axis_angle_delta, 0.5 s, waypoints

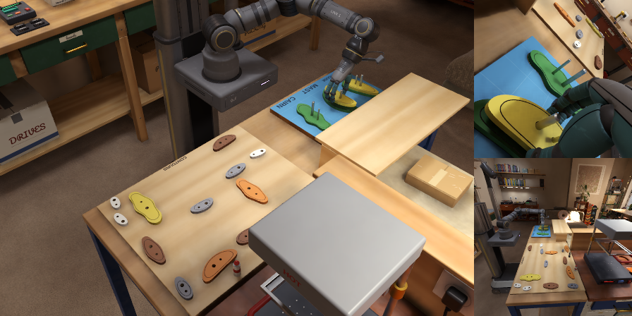R 495 128 54, 0 0 -100, -7 -100 0, 40, tips 13 12 105, 17 65 105, 3 66 105. Base. Camera 1191 -889 916, -56 47 -69, 66 75 -2

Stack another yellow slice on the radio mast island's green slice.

position: 0.0 0.0 -1.2; rotation: 0.18 -0.74 0.64 0.1; gripper: 2.5; thumb: 0.1 2.0 -0.4; index: 0.0 -1.2 -0.2; middle: 0.0 -0.7 -0.1
base: 0.0 0.0 0.0
